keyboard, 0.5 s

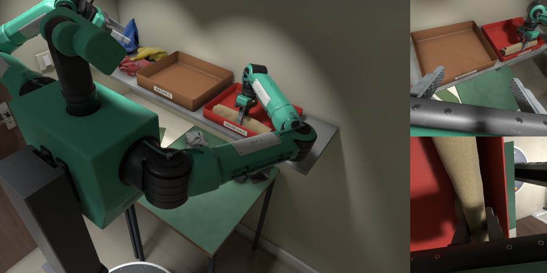R 169 779 984, -19 95 -23, -58 -30 -76, 23. L -285 474 1109, 74 61 27, 34 0 -94, 110. Base. Camera 1960, 2 66 75, 100 -3 0

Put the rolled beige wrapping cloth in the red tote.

R> d4 r2 w4 z13
